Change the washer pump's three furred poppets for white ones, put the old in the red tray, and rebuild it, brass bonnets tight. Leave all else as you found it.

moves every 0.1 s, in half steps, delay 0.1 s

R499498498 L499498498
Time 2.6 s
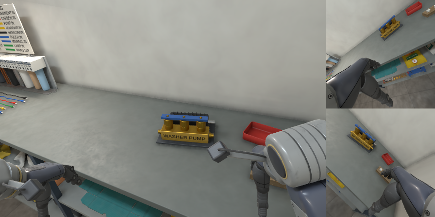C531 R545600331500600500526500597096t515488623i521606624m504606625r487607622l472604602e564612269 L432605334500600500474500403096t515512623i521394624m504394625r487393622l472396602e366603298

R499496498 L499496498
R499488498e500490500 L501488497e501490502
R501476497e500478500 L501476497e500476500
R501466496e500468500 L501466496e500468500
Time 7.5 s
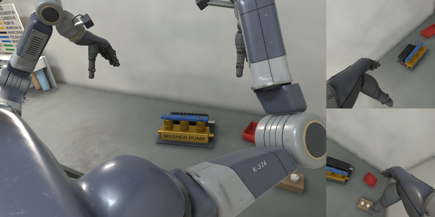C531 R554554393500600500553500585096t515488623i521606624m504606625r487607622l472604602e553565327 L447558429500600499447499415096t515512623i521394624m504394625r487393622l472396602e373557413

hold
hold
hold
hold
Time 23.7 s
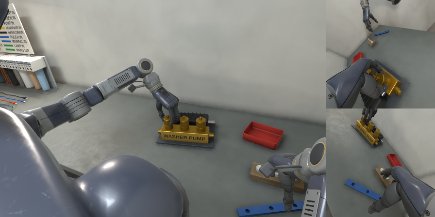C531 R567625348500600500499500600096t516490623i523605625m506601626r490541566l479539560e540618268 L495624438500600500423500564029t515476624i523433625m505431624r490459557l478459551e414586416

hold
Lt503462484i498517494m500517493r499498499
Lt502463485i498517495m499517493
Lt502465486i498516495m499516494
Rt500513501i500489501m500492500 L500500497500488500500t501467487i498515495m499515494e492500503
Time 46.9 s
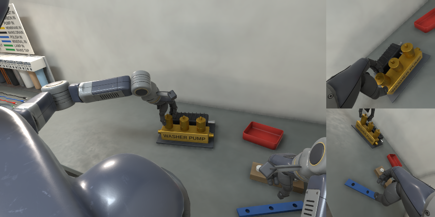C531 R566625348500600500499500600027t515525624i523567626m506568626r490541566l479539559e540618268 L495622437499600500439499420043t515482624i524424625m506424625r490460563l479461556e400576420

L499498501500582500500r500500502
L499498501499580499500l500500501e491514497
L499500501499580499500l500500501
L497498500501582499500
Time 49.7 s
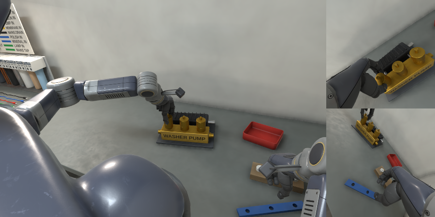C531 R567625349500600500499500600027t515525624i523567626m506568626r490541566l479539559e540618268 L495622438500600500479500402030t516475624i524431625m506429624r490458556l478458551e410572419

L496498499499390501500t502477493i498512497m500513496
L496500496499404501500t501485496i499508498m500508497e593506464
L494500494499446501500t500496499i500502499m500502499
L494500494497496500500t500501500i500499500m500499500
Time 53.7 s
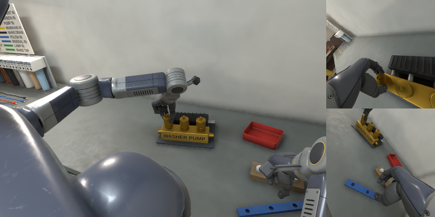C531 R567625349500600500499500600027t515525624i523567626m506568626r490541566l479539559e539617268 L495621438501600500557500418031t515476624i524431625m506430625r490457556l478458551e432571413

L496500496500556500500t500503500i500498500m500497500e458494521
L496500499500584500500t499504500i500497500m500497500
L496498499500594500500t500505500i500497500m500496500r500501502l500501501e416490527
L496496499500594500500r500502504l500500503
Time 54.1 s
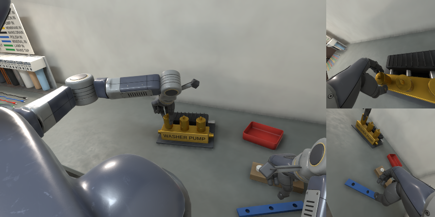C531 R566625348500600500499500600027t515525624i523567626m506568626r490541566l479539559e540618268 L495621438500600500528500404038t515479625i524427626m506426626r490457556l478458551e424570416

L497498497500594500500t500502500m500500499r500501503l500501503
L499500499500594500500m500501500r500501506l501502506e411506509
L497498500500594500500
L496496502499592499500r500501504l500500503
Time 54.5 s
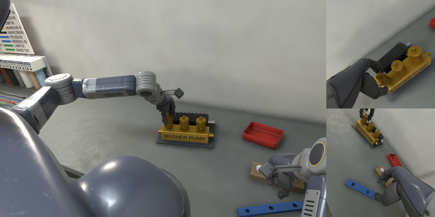C531 R566625348500600500499500600027t515525624i523567626m506568626r490541566l479539559e540618268 L495621437499600500457500410043t515482625i524424626m506424625r490459561l478460555e405570420

L497498500499586499500r500500502l500500502e450508497
L499500501500580497500r500500502
L499498501500578497500
L497500500500578500500
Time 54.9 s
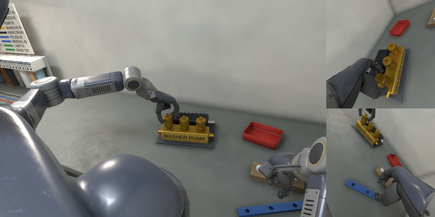C531 R566625349500600500499500600027t515525624i523567626m506568626r490541566l479539559e540618268 L495621437500600500410500456043t515482625i524424626m506424626r490460565l478461559e393572420

L497500500501580501500e525524499
L499500499500584500500
L499498499500588500500t500495500i500506500m500505500
L499500499501592499500
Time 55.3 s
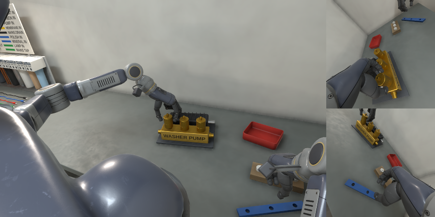C531 R566625349500600500499500600027t515525624i523567626m506568626r490541566l479539559e540618268 L495621438499600500401499516043t515482625i524424626m506424626r490460566l478461559e398578419

L499500499501576499500t500495500i500506500m500506500
L499498499501540499500i499502499m500501499e547486498
Lt500488497i499505498m500504498r500500498l501500499
Lt501479495i499509498m500508497r500500497l501500497
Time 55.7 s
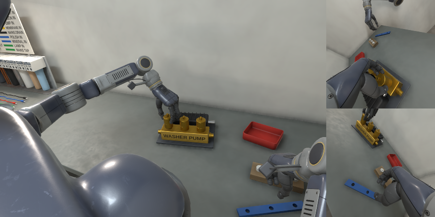C531 R567625349500600500499500600027t515525624i523567626m506568626r490541566l479539559e540618268 L495621438500600500423501563034t516479625i524431625m506430625r490460566l478461559e411578418

Lt501475493i499511498m500510497r500500497
L500498497500480500500m500510497r500500497l501500497
L500498497501438501500t501478493m500509497r500500497
L499498499500410500500t501481495i499507498m500506498r500500497l500500498e417504503
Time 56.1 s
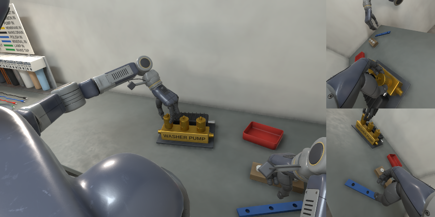C531 R566625349500600500499500600027t515525624i523567626m506568626r490541566l479539559e540618268 L495621438500600500419500559030t515477624i524433625m506432624r490460562l479461556e410578419

L499498499499408499500t502483496i499506498m500505498r500500497l500500498
L499496499500414500500t502486497i499505499l500500498
L499498499500418500500r500499498l500499498e470462502
L498498496499420499500e484468502
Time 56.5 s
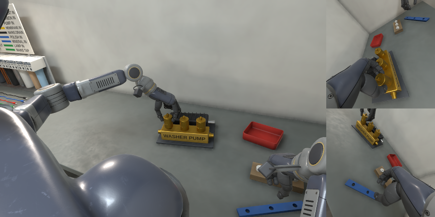C531 R566625349500600500499500600027t515525624i523567626m506568626r490541566l479539559e540618268 L495621438500600500400500496031t515477624i524432625m506430625r491460559l479460553e395577419

L497498497499422499500i499506498r499499498l500499499
L497498497500420500500
L498498496499416501500t504488497r500499499l500499499
L497498497499412501500t504485497i498508498m499508498r500498499e564476503
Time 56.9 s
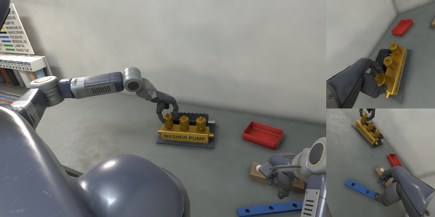C531 R566625349500600500499500600027t515525624i523567626m506568626r490541566l479539559e540618268 L495621438500600500420501440031t514476624i524432625m507430625r490459557l479459552e394570420

L497498497499402501500t504484496i498509498m499509498
L497498497499392501500t503483495i498510497m500510497e602492492
L497498497499390501500
L497498497499390501500t502484496m500509497e613504475
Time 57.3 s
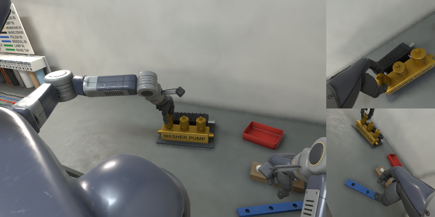C531 R566625349500600500499500600027t515525624i523567626m506568626r490541566l479539559e540618268 L495621438501600500481500402030t516476624i523431625m506430625r490457556l478458551e411567420

L497498494499390501500t502483496i499510498
L497498494499406501500t501489498i499506499m500505499
L496498493497448503500t500498500i500501500m500501500
Lt500501500i500499500m500499500
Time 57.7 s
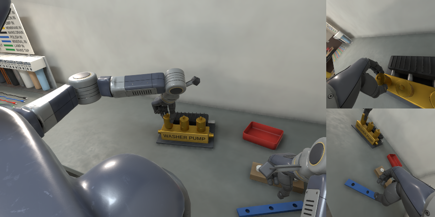C531 R567625349500600500499500600027t515525624i523567626m506568626r490541566l479539559e540618268 L495621438501600501556500417031t516476624i524431625m506430625r490457556l478458551e432569413

L496500496497496500500t500502500i500498500m500498500
L496500496499510499500t500503500i500497500m500497500
L497500497500540500500t500504500i499497500m500497500e469490515
L496500499499562501500m500497500
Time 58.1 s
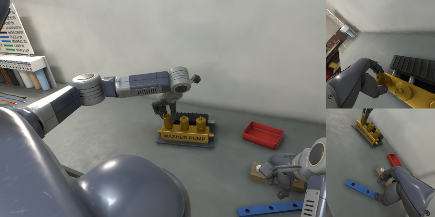C531 R566625348500600500499500600027t515525624i523567626m506568626r490541566l479539559e540618268 L495621438501600500559500419036t516479624i524428625m506427625r490457556l478458551e433569413

L496500499500570500500
L496498499500572500500t499494500i501505500m500504500r500502510l501503509e435492521
L497498500500572500500t499494500i501505500
L497498500500560500500t499495500i500499500m500505500
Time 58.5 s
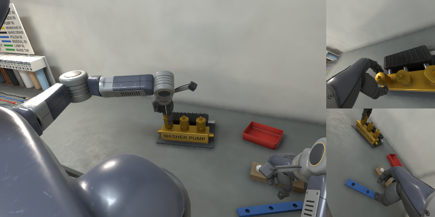C531 R566625348500600500499500600027t515525624i523567626m506568626r490541566l479539559e540618268 L495621438500600500511500401039t516480624i523427625m506425625r490458559l479460553e420567418

L497498497499532499500i500502500m500501500
L499498499499492499500t501486497i499509498m500506498r500500499l500499498e508498500
L499500499500442500500t502479494i499513497m500510496r500500497l501500497e558498489
L499500499500406500500t502481495i499510498l501500497
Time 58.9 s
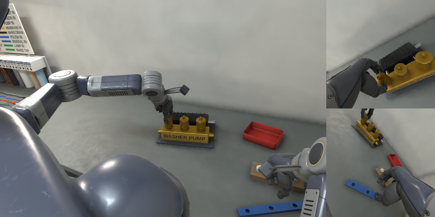C531 R566625349500600500499500600027t515525624i523567626m506568626r490541566l479539559e540618268 L495621438500600500488500401032t515475624i524429625m506428625r490459566l479461559e413567419

L500498497500392500500t502480494i498511498m500510497r500500497l501500497e607510467
L497496497501406501500t502479494i498512497m500511497r500500497
L497490497501450501500t502478493r500500497l500500498
L494486497t502481494i498511497m500510497r500500497l500500498
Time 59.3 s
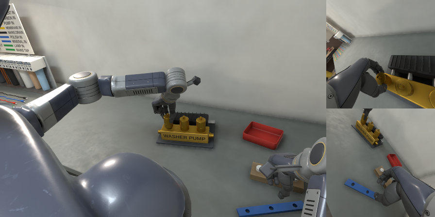C531 R567625348500600500499500600027t515525624i523567626m506568626r490541566l479539559e539618268 L496621438500600500556500417030t515474624i524430626m506429625r490459561l480461555e432568413

Lt502482495i498510498m500509497l500500498
Lt502484496r500499497l500499498
L499498499i499509498m500508498
Lt502485496l500499499
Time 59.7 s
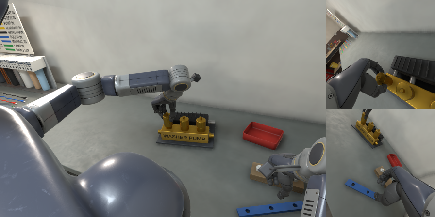C531 R566625348500600500499500600027t515525624i523567626m506568626r490541566l479539559e539618268 L495619438500600500561500421030t515475624i524430626m506429625r490459558l479461553e434568412

L499498499500516500500t502486496i499508498m500507498r499499499l500499499
L497498500500560500500t502487497e450490524
L494490500500578500500t501487497r500499499l500499499
L493470499499546499500t501485496r500499499
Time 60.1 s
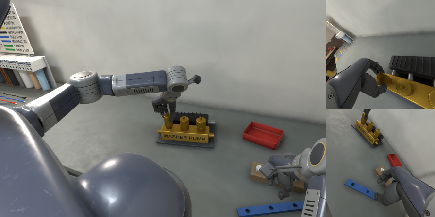C531 R567625348500600500499500600027t515525624i523567626m506568626r490541566l479539559e540618268 L496619438500600500543500410031t516475624i524430625m506429625r490458557l478459551e429567415

R490496507 L497450500
R478494526500504500500 L499438499e499468499
R460488548500508500500 L484442502500500500500e484466502
R443482565500510500500 L449460507500504500500e451478511
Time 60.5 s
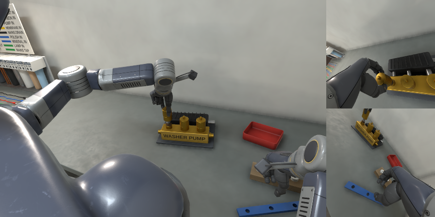C531 R564624351500600500501500600027t515525624i523567626m506568626r490541566l479539559e540618269 L495610438500600500524500403031t515475624i524430625m506429625r490457556l478459551e423562417

R432480576501510499500 L418476513501506499500e421490516
R428478581501510499500 L404488516501506499500e407496513
R431480578500510500500 L403496518500508500500e403498506
R435480576500510500500 L404498516500508500500
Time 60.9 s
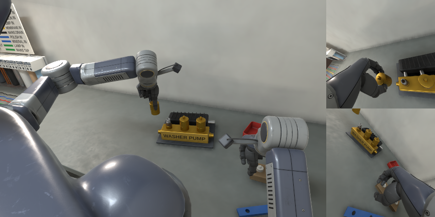C531 R551620368500600500508500600027t515525624i523567626m506568626r490541566l479539559e546616281 L480604440500600500520500402031t515475624i524430625m506429625r490457556l478459551e407559419

R437480578501508501500 L404498513499508501500
R435480579503508500500e512468583 L404498513499506501500e401504485
R434480578501510499500e506464586 L403498515500506500500e400502477
R432480576500510500500e498466592 L403498515500508500500e400506468
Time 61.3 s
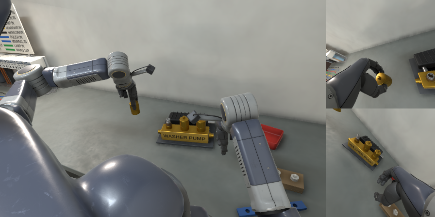C531 R537616386500600500515500599027t515525624i523567626m506568626r490541566l479539559e550610298 L459604444500600500514500401031t515475624i524430625m506429625r490457556l478459551e384559418

R434482578500510500500e489466595 L403498515500508500500e406508460
R437482578503510500500e482464591 L406498515500506500500e409510454
R435482576503510500500e474464588 L413496513500506500500e420510451
R435482576500510500500e465462588 L429496510500508500500e438510457
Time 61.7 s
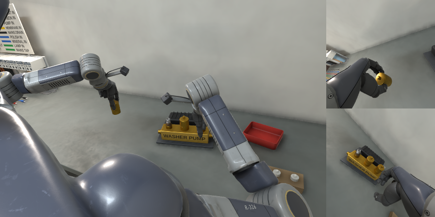C531 R522612404500600500523500597027t515525624i523567626m506568626r490541566l479539559e548601319 L437605448500600500509500400031t515475624i524430625m506429625r490457556l478459551e362561409

R435484576500508500500e458462584 L452498507500506500500e458508468
R437490578503508500500e451466577 L476498502
R438494576503510500500e443470570
R438498576501510501500e436470566
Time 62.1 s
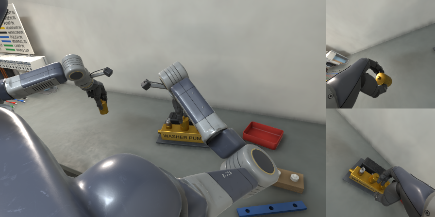C531 R508609422500600499530501596027t515525624i523567626m506568626r490541566l479539559e539593338 L426605451500600500505500400031t515475624i524430625m506429625r490457556l478459551e351563401

R443506568501510501500e439474555
R461524543501510499500
R481532520501508499500
R496522504
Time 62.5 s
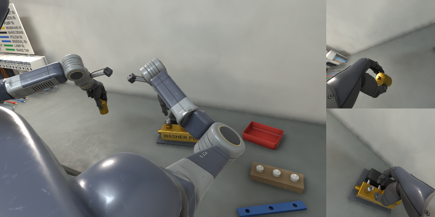C531 R496612437500600499537501593027t515525624i523567626m506568626r490541566l479539559e526588350 L426605451500600500505500400031t515475624i524430625m506429625r490457556l478459551e351563402

R501508499
hold
hold
hold
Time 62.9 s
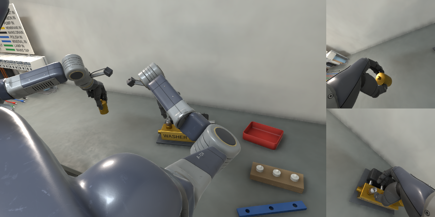C531 R495615438500600500539500592027t515525624i523567626m506568626r490541566l479539559e525589351 L426604450500600500505500400031t515475624i524430625m506429625r490457556l478459551e351563402

hold
hold
R503498494 L501496496
R504498493
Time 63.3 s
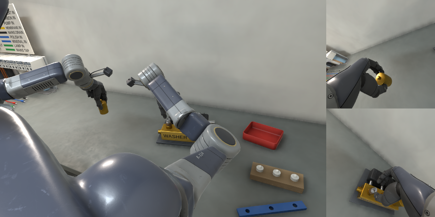C531 R495615438500600500538500592027t515525624i523567626m506568626r490541566l479539559e525589351 L426605451500600500505500400031t515475624i524430625m506429625r490457556l478459551e351563402

L501496496
hold
hold
R500514497t500501501m500499500
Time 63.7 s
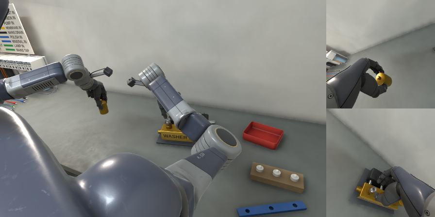C531 R495615438500600500538500592027t515525624i523567626m506568626r490541566l479539559e526589350 L426604450500600500505500400031t515475624i524430625m506429625r490457556l478459551e351563402

R503530497t500503501i500495500m500495500
R503536497t500505500m500494500
R503532497t500506500i500494500m500494500 L501496496
R501518496t500505500i500494500m500494500
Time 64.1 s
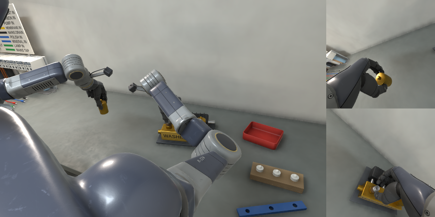C531 R496621438500600500538500592019t515529625i523563626m506563626r490541566l479539559e525592349 L426604450500600500505500400031t515475624i524430625m506429625r490457556l478459551e351563402

R501504496t500505500i500494500m500494500
Rt500501500i500498500m500494500
Ri500500499m500494499
Rm500494499
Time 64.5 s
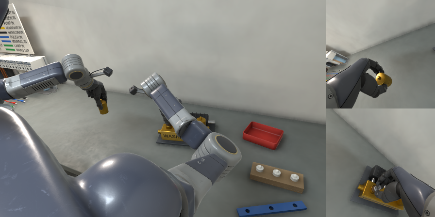C531 R496623438500600500538500592011t515531625i524559626m506556626r490541566l479539559e525594349 L426604450500600500505500400031t515475624i524430625m506429625r490457556l478459551e351562402

Rt500507498i500495499m500499499
Rt500512497i499493499m500500499r500500497l500500498
Rt500510497
R500494497t502509498i499493498m500498499r500500497l500500497
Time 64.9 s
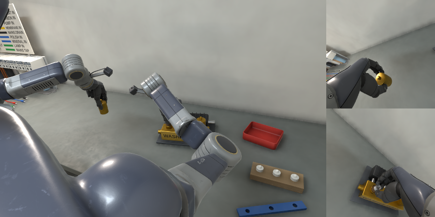C531 R496623438500600500538500592008t514534624i524559626m506555625r490541564l479539558e525594349 L426604450500600500505500400031t515475624i524430625m506429625r490457556l478459551e351562402

R500474497r500500497
R503452494i498492497m500497498l501500498
R514440486r500500497l501501498e514470503
R531442474t503509497m500498499l500501498
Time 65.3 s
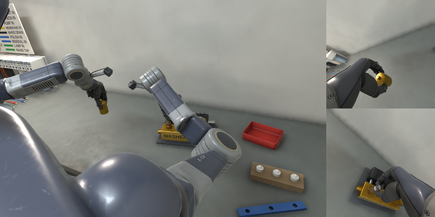C531 R496616438500600500538500592007t514534625i524559626m506554624r491540561l479539555e526591350 L426604450500600500505500400031t515475624i524430625m506429625r490457556l478459551e351562402

R556462459500504500500t503510497r499500497l500500498
R574484446500510500500r499501497l500500498
R584496439500512500500t502511497i498492497l500501498e553518451
R584498439500512500500i498491497e551516447
